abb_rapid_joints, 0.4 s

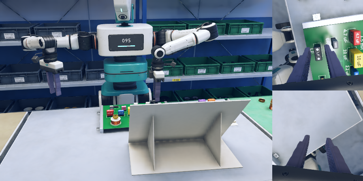R joints 80 88 -69 124 -84 99 80, 330 -390 958, 0 0 -100, -69 -73 0, 40. L joints 109 41 -114 130 -86 73 -4, 328 146 889, 0 0 -100, 100 0 0, 34. Torso joints 338. Base. Camera 1439 -119 1423, -91 12 -40, 14 99 0
T_ROB_R: MoveAbsJ [80.0,87.9,-68.6,124.3,-84.1,99.5,80.2], vmax, fine, tool0;
T_ROB_R: g_MoveTo 40.2;
T_ROB_L: MoveAbsJ [109.3,40.8,-113.8,130.0,-85.7,72.5,-4.3], vmax, fine, tool0;
T_ROB_L: g_MoveTo 34.5;
Set_torso [338.4];
Set_base [0.0,0.0,0.0];

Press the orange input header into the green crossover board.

T_ROB_R: MoveAbsJ [79.7,88.0,-68.9,124.3,-84.3,99.1,80.1], vmax, fine, tool0;
T_ROB_L: MoveAbsJ [112.3,59.3,-118.4,133.6,-88.0,76.0,-18.5], vmax, fine, tool0;
T_ROB_L: g_MoveTo 34.7;
Set_torso [340.6];
Set_base [0.1,0.0,0.0];
